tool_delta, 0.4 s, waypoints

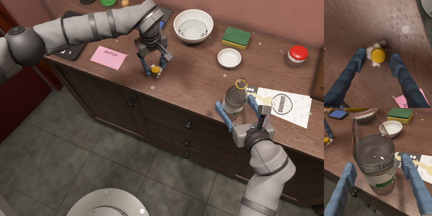R 178 738 350, -15 47 87, 98 0 17, 88. L -79 801 542, 0 100 0, -89 0 -46, 46. Camera 830, -6 90 42, 100 7 0

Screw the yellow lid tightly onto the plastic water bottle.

R500500518500500500500 L500500510500500500500
